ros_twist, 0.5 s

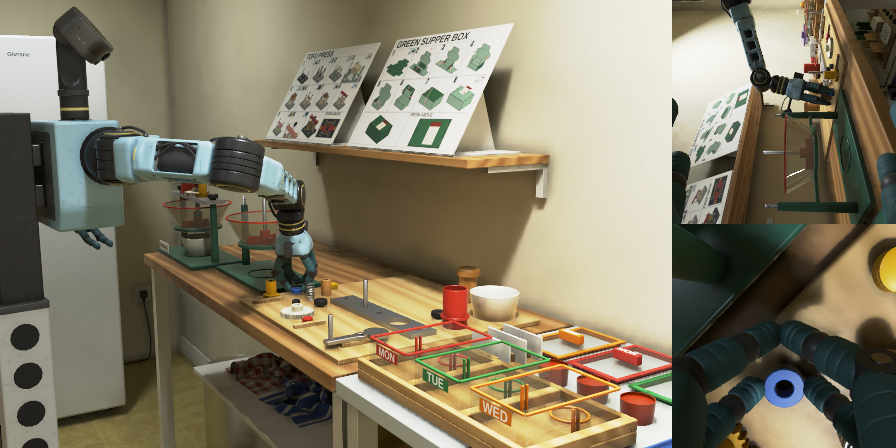R 466 -255 36, 20 16 -97, 64 -77 0, 0, tips 18 -8 131, 19 5 131, -19 19 131, -19 -19 130. L 164 236 155, 21 -98 3, 3 -3 -100, 112, tips 19 66 131, 19 -66 131, -19 -66 131, -19 66 131. Base. Camera -420 -1678 448, 57 81 -16, 82 -57 -1

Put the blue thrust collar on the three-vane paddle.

right_twist: {linear: {x: -0.084, y: 0.070, z: 0.166}, angular: {x: 0.00, y: 0.00, z: 0.00}}
right_gripper: {position: 0.000}
right_thumb: {thumb_x: 0.000, thumb_y: 0.000, thumb_z: 0.000}
right_index: {index_x: 0.000, index_y: 0.000, index_z: 0.000}
right_middle: {middle_x: 0.000, middle_y: 0.000, middle_z: 0.000}
right_ring: {ring_x: 0.000, ring_y: 0.000, ring_z: 0.000}
left_twist: {linear: {x: 0.000, y: 0.000, z: 0.000}, angular: {x: 0.00, y: 0.00, z: 0.00}}
left_gripper: {position: 0.112}
left_thumb: {thumb_x: 0.000, thumb_y: 0.000, thumb_z: 0.000}
left_index: {index_x: 0.000, index_y: 0.000, index_z: 0.000}
left_middle: {middle_x: 0.000, middle_y: 0.000, middle_z: 0.000}
left_ring: {ring_x: 0.000, ring_y: 0.000, ring_z: 0.000}
cmd_vel: {linear: {x: 0.000, y: 0.000}, angular: {z: 0.000}}
